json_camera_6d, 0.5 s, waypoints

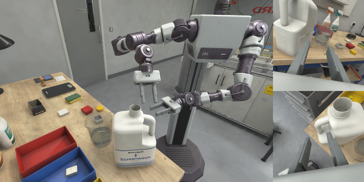R 55 51 549, 9 96 -27, -99 5 -15, 41. L 87 107 691, -89 25 -38, -46 -44 77, 44. Camera 552, 3 -87 -49
{"right": {"position": [0.055, 0.051, 0.549], "rotation": [0.133, -0.281, -0.950, -0.987, 0.050, -0.153], "gripper": 0.041}, "left": {"position": [0.087, 0.107, 0.691], "rotation": [-0.029, -0.861, -0.508, -0.457, -0.441, 0.772], "gripper": 0.044}}

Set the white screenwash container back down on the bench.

{"right": {"position": [0.052, 0.007, 0.551], "rotation": [0.132, -0.277, -0.952, -0.987, 0.050, -0.152], "gripper": 0.041}, "left": {"position": [0.087, 0.107, 0.691], "rotation": [-0.029, -0.861, -0.508, -0.457, -0.441, 0.772], "gripper": 0.044}}
